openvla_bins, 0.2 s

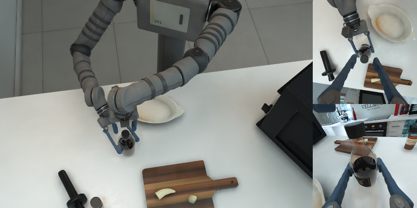R -123 174 1530, 56 83 0, -79 54 -29, 75. L -124 93 1400, -5 43 90, 98 -14 11, 55. Camera 1506, 2 -46 -89

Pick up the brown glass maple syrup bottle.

128 128 128 128 128 128 127 129 129 128 127 129 128 112
